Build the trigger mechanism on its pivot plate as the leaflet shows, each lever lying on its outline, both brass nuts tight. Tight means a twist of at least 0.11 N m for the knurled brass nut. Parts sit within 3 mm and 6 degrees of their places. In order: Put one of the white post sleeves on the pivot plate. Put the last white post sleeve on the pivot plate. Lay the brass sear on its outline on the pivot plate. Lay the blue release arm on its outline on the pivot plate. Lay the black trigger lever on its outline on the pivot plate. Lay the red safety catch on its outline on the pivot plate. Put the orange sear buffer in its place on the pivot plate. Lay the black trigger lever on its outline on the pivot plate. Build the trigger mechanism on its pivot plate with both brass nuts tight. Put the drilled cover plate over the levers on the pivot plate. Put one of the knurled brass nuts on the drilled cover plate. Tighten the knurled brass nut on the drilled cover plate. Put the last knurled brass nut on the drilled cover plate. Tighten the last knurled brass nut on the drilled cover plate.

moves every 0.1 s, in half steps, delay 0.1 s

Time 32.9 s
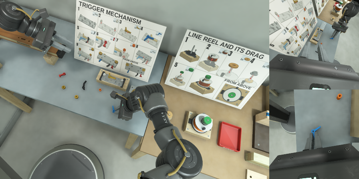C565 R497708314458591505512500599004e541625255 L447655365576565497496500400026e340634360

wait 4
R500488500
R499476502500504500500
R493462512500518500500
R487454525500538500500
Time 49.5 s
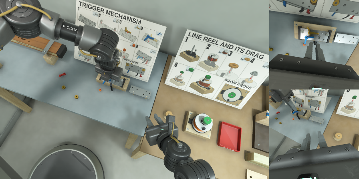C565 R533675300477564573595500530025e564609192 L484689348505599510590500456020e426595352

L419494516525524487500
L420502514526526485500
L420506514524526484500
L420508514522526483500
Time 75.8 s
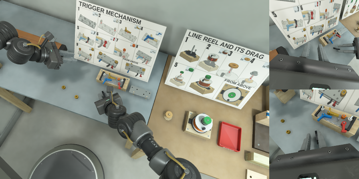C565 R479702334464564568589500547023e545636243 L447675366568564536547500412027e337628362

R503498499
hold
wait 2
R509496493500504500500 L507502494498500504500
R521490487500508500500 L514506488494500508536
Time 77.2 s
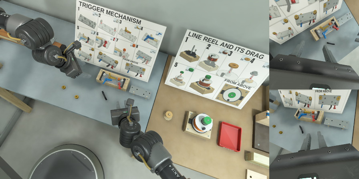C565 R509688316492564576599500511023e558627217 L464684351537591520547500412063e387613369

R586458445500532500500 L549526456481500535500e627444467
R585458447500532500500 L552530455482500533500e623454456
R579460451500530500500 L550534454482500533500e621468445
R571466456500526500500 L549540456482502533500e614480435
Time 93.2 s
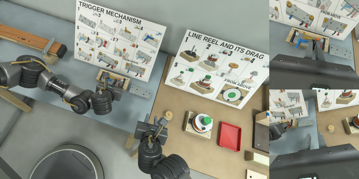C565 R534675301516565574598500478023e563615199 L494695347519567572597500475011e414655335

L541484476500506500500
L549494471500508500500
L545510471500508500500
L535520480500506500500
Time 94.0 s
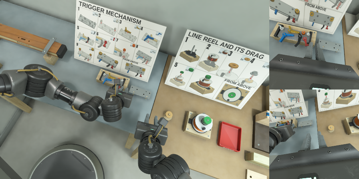C565 R534675301516565574598500478023e563615199 L506698340523567571595500469011e421657326

L497504501
L495502502
L492500503
L490500502
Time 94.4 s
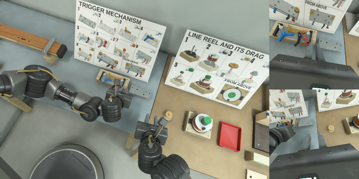C565 R534675301516565574598500478023e563615199 L505699341523567571595500469011e421657326

L492500503
L493500501
L493500501
L493500501
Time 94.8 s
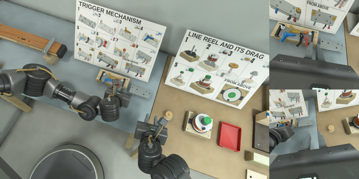C565 R534675301516565574598500478023e563615199 L504699341523567571595500469011e419657328

hold
L497498501
hold
hold
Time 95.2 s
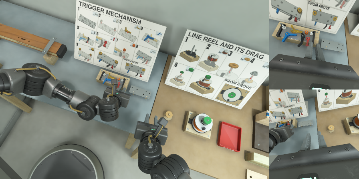C565 R534675301516565574598500478023e563615199 L503699341523567571595500469011e419657328

L500500500
hold
hold
hold
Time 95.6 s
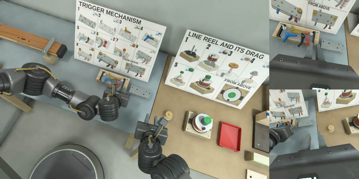C565 R534675301516565574598500478023e563615199 L503699341523567571595500469011e419657328

hold
hold
hold
hold
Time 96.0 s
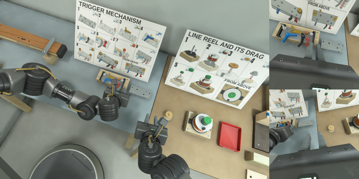C565 R534675301516565574598500478023e563615199 L503699341523567571595500469011e419657328

L503498499
L507494499
L510486498
L510476498500504500500
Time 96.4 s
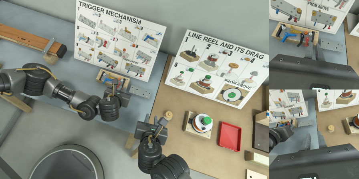C565 R534675301516565574598500478023e563615199 L504697341523567571595500469011e420657328

L514462497500522500500
L522456500503542499540
L526468505506560496540e445530518
L533486503509572493540
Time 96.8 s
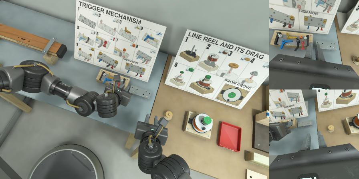C565 R534675301516565575598500478023e563615199 L508690341540566564584500446024e414658331

L534502501508576490532
L536508502508578492500
L534512501503574497500
L534514501498570504500e500522463
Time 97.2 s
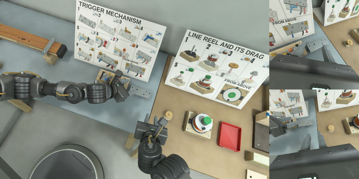C565 R534675300516565574598500478023e563615199 L516691341570561537546501411056e401671324

L535518500495570511500e541486491
L538522497494574519500e572446526
L536522496495572522500e585414551
L535522493496570520500e592392554
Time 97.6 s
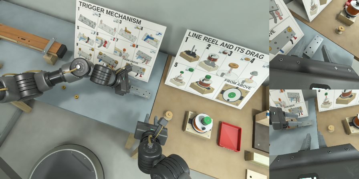C565 R534675301516565574598500478023e563615199 L523695341572570500499502400056e412663327

L526522494498556514500e578398542
L515520495499536508500e555424525
L505518498500518504500e529456514
L500514500e510480507
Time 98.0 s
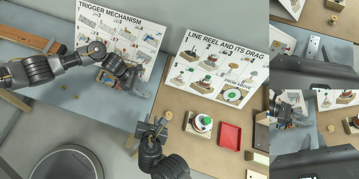C565 R534675300516565574598500478023e563615199 L527699341564574480470500405056e424648333

L498512499500502500500e503492503
L499508502e500494504
L499506502
hold
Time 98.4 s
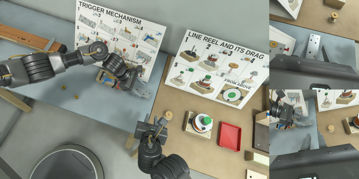C565 R534675301516565574598500478023e563615199 L527701341564574480470500405056e424646334

hold
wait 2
L498504499
L499510497
L499518497
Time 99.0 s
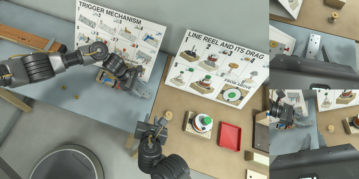C565 R534675301516565574598500478023e563615199 L527702341564574480470500405056e424647334

L501522498500502500500
L500520500e506492502
L500514500e502492505
hold
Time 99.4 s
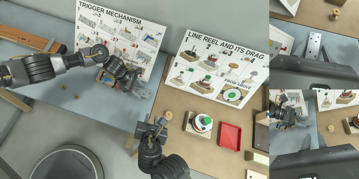C565 R534675301516565574598500478023e563615199 L527706340564574479469500405056e425646334

hold
hold
L500500500500500500460
L500500500500500500460
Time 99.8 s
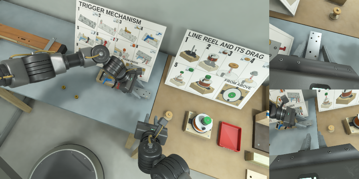C565 R534675301516565574598500478023e563615199 L527706340564574479469500405050e425646334

L500500500500500500460
L500500500500500500460
L500500500500500500490
L500500500500500500490
L500500500500500500490
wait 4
L500488500
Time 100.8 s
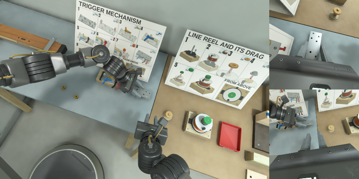C565 R534675301516565574598500478023e563615199 L527706340564574479469500405041e425646334

L497472501
L484444506
L467428512
L439432522
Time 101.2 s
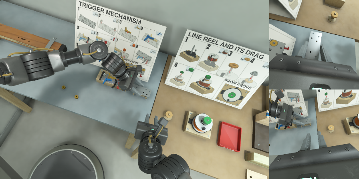C565 R534675301516565575598500478023e563615199 L523695342564574480469500405041e421646338

L414448529
L396466534e414530535
L393478537e408522537
L398492535e402504548
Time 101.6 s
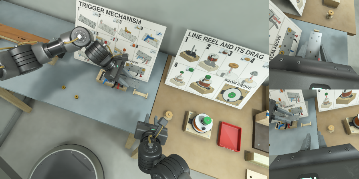C565 R534675301516565574598500479023e563615199 L502688349564574480470501405041e404651346

L409500531e409492546
L437510521e434498527
L465516511
L486518503
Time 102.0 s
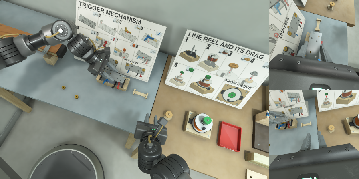C565 R534675301516565574598500478023e563615199 L491691353564574479469500405041e390651352

L496514500
L500510500
L500506500
hold
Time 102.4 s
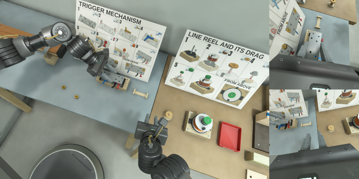C565 R534675301516565574598500478023e563615199 L491693353564574479469500405041e390652351

hold
L500500500
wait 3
L498500499
L498502499
L498504499
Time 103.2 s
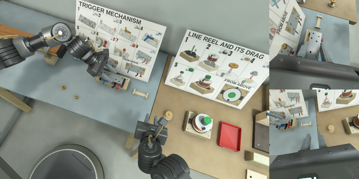C565 R534675301516565574598500478023e563615199 L491693353564574479469500405041e389652351

L498506499
hold
L500502500
L500502500
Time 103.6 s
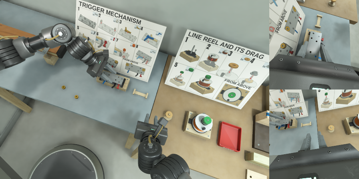C565 R534675301516565574598500478023e563615199 L491694353564574479469500405041e389652351

L500502500
L500502500
L500502500
L500504500
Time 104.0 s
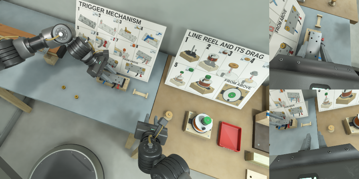C565 R534675301516565574598500478023e563615199 L491695353564574479469500405041e389653351

L498506499
L498508499
L500508500
L500508500
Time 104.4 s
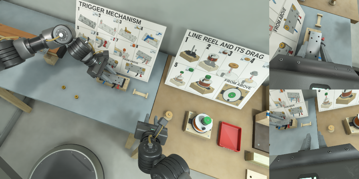C565 R534675301516565574598500478023e563615199 L491696353564574479469500405041e389653350

L500506500
L498506499
hold
hold
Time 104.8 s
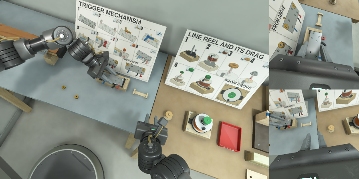C565 R534675301516565574598500478023e563615199 L491698353564574479469500405041e389654350

hold
hold
L500500500500500500515
L500500500500500500504
hold
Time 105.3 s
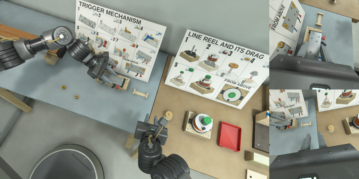C565 R534675301516565574598500478023e563615199 L491698353564574479469500405047e389654350

hold
hold
hold
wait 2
L500486500
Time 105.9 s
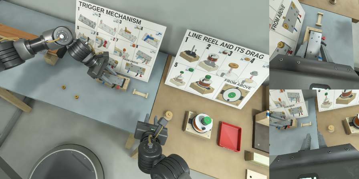C565 R534675301516565574598500478023e563615199 L491698353564574479469500405045e389654350

L498472499502498501500
L487452499502486505500
L473444497503472514486e485472524
L457456493503454523500e484452537
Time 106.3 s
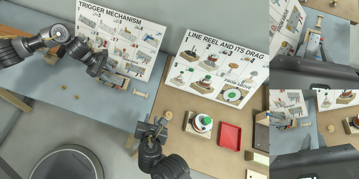C565 R534675301516565574598500478023e563615199 L488689353562577486478500402045e387651353

L444480489502442531500e496438542
L437500489499434534500e514432539
L436508492495432533500e534422534
L440514494491430531500e542408533
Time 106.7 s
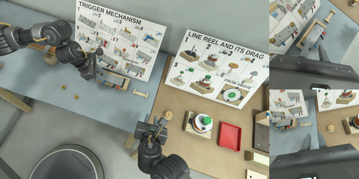C565 R534675301516565574598500478023e563615199 L476688351545589510522500402031e389638360

L440514494488430528500e548392529
L439512496487428525500e547394522
L439512496487426521500e542406513
L443512496486426518500e534428506
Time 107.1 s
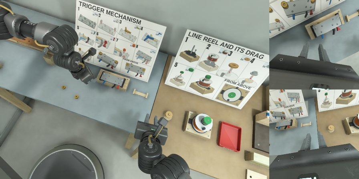C565 R534675301516565574598500478023e563615199 L465690350523596519566499425031e397618365

L446512495486426513500e524440504
L448510493485424511500e516444504
L448510495486424507500e512446503
L448508493487424505500e502448505
